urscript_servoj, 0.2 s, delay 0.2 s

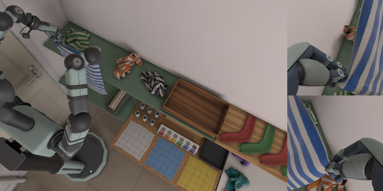R joints 158 19 61 60 69 -57 -66, 480 -106 737, 0 12 -99, 80 59 7, 0, tips 14 43 104, 19 48 107, 2 38 104, -11 38 102. L joints 160 21 59 63 72 -56 -68, 475 138 730, -1 -10 -99, -84 55 -5, 0, tips 15 -38 105, 18 -45 106, 3 -38 106, -10 -38 102. Torso joints 837. Base. Camera 154 -558 1431, 39 18 -91, 53 -85 6
servoj([2.7642, 0.3235, 1.0575, 1.0548, 1.2007, -0.9976, -1.1545]) # right
rq_move(255) # right
set_thumb([0.014, 0.043, 0.104]) # right
set_index([0.019, 0.048, 0.107]) # right
set_middle([0.002, 0.038, 0.104]) # right
set_ring([-0.011, 0.038, 0.102]) # right
servoj([2.7898, 0.3748, 1.0299, 1.0979, 1.2588, -0.9779, -1.1798]) # left
rq_move(255) # left
set_thumb([0.015, -0.038, 0.105]) # left
set_index([0.018, -0.045, 0.106]) # left
set_middle([0.003, -0.038, 0.106]) # left
set_ring([-0.010, -0.038, 0.102]) # left
set_torso([0.837])
set_base([0.000, 0.000, 0.0000])

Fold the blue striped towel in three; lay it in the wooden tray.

servoj([2.7656, 0.3086, 1.0384, 1.0407, 1.2013, -1.0154, -1.1638]) # right
set_thumb([0.017, 0.070, 0.088]) # right
set_index([0.015, 0.023, 0.096]) # right
set_middle([0.004, 0.031, 0.100]) # right
set_ring([-0.011, 0.039, 0.102]) # right
servoj([2.7886, 0.3737, 1.0280, 1.0972, 1.2589, -0.9782, -1.1813]) # left
set_thumb([0.017, -0.068, 0.088]) # left
set_index([0.016, -0.023, 0.097]) # left
set_middle([0.004, -0.029, 0.100]) # left
